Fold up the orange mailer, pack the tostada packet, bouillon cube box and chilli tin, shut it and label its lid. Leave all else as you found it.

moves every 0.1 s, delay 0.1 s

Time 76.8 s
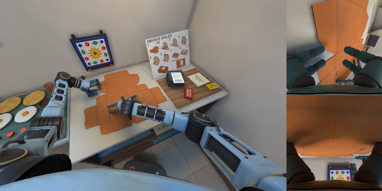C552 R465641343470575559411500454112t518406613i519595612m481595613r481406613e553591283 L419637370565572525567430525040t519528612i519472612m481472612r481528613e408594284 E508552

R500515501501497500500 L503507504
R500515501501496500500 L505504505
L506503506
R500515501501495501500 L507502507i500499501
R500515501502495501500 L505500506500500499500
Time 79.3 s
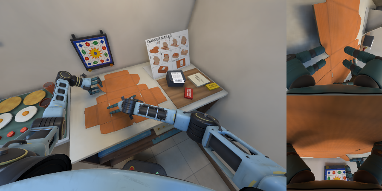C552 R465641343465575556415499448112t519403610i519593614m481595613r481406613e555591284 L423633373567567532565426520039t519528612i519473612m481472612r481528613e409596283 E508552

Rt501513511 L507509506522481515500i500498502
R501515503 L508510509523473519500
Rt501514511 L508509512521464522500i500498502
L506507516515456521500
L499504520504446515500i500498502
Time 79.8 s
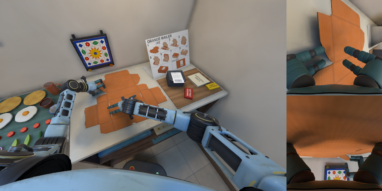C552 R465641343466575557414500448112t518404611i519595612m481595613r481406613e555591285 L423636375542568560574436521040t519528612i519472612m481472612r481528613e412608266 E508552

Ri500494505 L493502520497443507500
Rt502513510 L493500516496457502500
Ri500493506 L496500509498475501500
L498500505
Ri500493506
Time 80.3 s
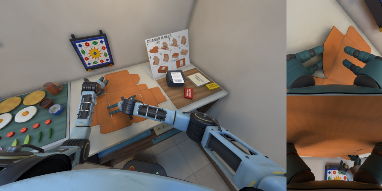C552 R465641342466575557414500449112t518406613i519596611m481595613r481406613e554591284 L420638380484570570554447565041t519528612i519471613m481471613r481528613e431614267 E508552

Li500501500
hold
Rt503513510i500492507 L500502504497499494500
L502506511489496478500i500501499m500502498
L507508518483499464500
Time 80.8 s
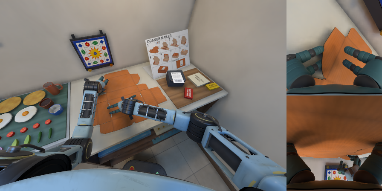C552 R465641343466575557414500449112t518406613i519596612m481595613r481406613e554591284 L420637381482570569552447567041t519528612i519471613m481471613r481528613e433614268 E508552

L517507522483517461500
Ri500491507 L524502520490534466500
L524494513502541474500
R500514502 L521486506515539481500m500499501
R500513503501497501500i500491507 L516477497535534489500
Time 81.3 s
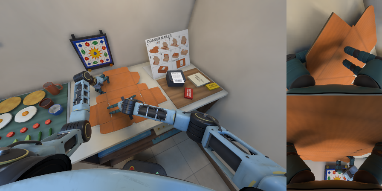C552 R465641342466575557414501448112t519406613i519595612m481595613r481406613e554591284 L426640386525580554542441569040t519528612i519472613m481473611r481528613e429605284 E508552

R501512502501499501500 L513470489552531493500
R502511501501500501500 L510461479560532496500
R502510500502501501500 L508454470561534498500m500504497
R502510500502502501500 L508451461558537501500
R502510500502502501500i500493505 L509453453554538506500m500505496
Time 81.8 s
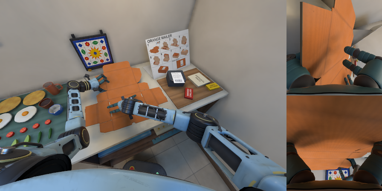C552 R466641343467575557413500450112t518406613i519593614m481595613r481406613e554591283 L433629382563542566553415503041t519528612i519471613m481469615r481528613e429610275 E508552

R501510501501502500500i500494505 L511459446549537513500
L513466440545533519500m500504496
L516477436542527524500
R501509500501501501500t504511508 L519488434541521526500m500503497
Rt504510508 L521499434540514527500
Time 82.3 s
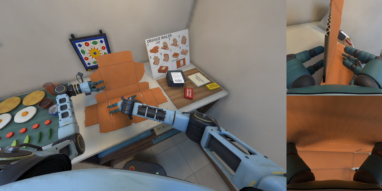C552 R465641342469575558412501452112t518407614i519595612m481595613r481406613e553591283 L438611359589514544546455423040t519528612i519472613m481472612r481528613e425612268 E508552

L521508437539509526500e518516442
Rt505509507 L520516443537505523500m500501499
L517519451534503519500
Rt505509507 L513520463528502514500
L509517473521501510500m500500501
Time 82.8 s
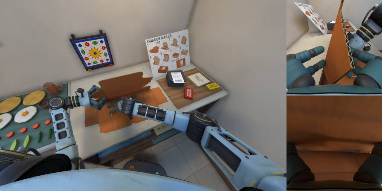C552 R466641343468575558412501452112t518407614i519595612m481595613r481406613e554591283 L446614336587522544541517410040t519528612i519472613m481473611r481528613e432619246 E508552

Ri500492507 L506512484514501506500
Rt505508507 L504507491m500500501
L502504496
Rt505508507 L501502498501501500500m500500501
Lm500501500
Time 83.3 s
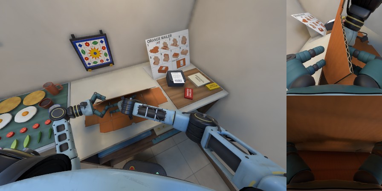C552 R466641343468575558413501451112t519406613i519595612m481595613r481406613e554591283 L449618329585521548538538416040t519528612i519472613m481472612r481528613e437619236 E508552

Rt504508506 Lm500501500
Lm500501500
Ri500491507
L498497505496499500500
L490487517485498501500
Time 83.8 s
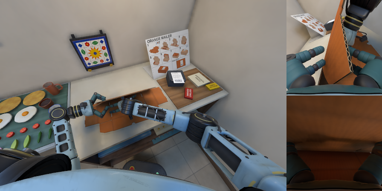C552 R466641343468575558413501451112t519406613i519595612m481595613r481406613e554591283 L449619329586521547537539416040t519528612i519472613m481472613r481528613e437619236 E508552

L478479531472497503500
Rt504507505 L463477542461497506500
L449481544455498509500e422468568
Rt504506505 L438487539455499512500e408447562
L431492529460500514500e409433548
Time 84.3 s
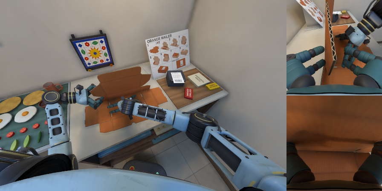C552 R465641343468575558413500451112t519407614i519594613m481595613r481406613e554591283 L441613338584537539537512408040t519528612i519472613m481472613r481528613e420615253 E508552

R501510500i500493506 L433495512471500514500e429438528
Rt504506505 L444496497484499513500m500499500e449452506
L464496483497499511500e466473481
L483496477505499508500e480490469
L494497481506500505500
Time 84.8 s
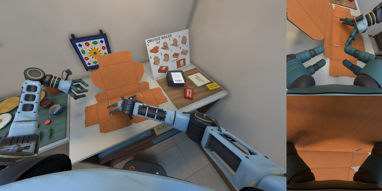C552 R466641342468575558413500451112t519406613i519594613m481595613r481406613e554591283 L417611345576563516538478410040t519528612i519472613m481472613r481528613e393594263 E508552

hold
hold
Ri500493506
Rt504506505
hold
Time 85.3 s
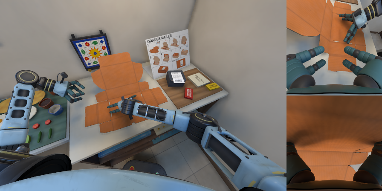C552 R466641343468575558413500451112t519406613i519594613m481595613r481406613e554591283 L415610339572566520539485409040t519528612i519472613m481471613r481528613e391594257 E508552

R504508500501504501500 L502501497501501500500
R511502499501509501500 L508502488503503501500
R516495499499513500500 L515503477506507502500
R515484501492512497500 L525504465509511503500
R516476500486510495500t504502502 L538506459513516505500
R527476498483509496500t502500500i500499501 L554510462518521511500
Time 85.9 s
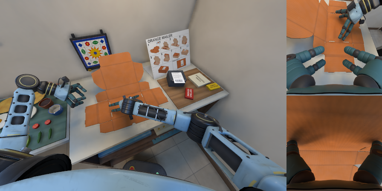C552 R470639342476578558408500460112t522411617i519590617m481595613r481406613e555591282 L420612332572567519532493406040t519528612i519472613m481471613r481528613e393597250 E508552

R544481495482512497500t497496496i500504496 L568514470522525517500
R565486495481516498500t496495496i500506495 L579517480525528521500
R580488495479519498500 L585518488526529523500
R589489495477521498500 L587518492527529523500
R591488495476522497500i500501499 L587518494527529523500
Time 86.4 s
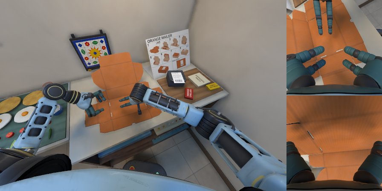C552 R491632341488591539402496479112t519406613i519594613m481595613r481406613e564588284 L448619323559579518495526404040t519528612i519472613m481471613r481528613e396601243 E508552

R590488495476521497500e544490495 L585518494527528522500e514508536
R586489495477520497500 L581517494526527521500e524513539
R577490495480518497500 L572514495524524519500
R566491495483516498500 L563512495521520517500
R553493495486513498500 L550509496516516513500
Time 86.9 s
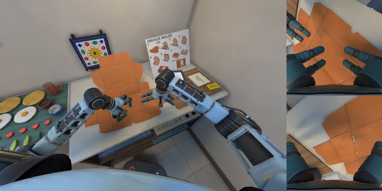C552 R525628339498599512400497508112t519406613i519594613m481595613r481406613e581586282 L479626322542586528452547427040t519528612i519472613m481471613r481528613e402604256 E508552

R539494496489510498500 L537507497512512510500
R524496497 L522504497
L510502498504504503500
R504499499
L501500499
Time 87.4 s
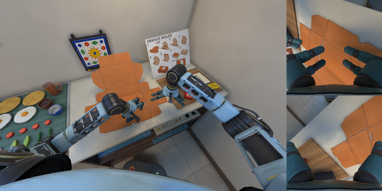C552 R537627338500600500402500519112t519406613i519594613m481595613r481406613e587584280 L490629321536587534437550440040t519528612i519472613m481471613r481528613e410608263 E508552

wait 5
R500500499
hold
hold
Rm500499500r500501500
Rt500505504i500495504m500495504r500505504
Rt500514511i500485511m500485511r500515511
Rt500523515i500477516m500477515r500523515
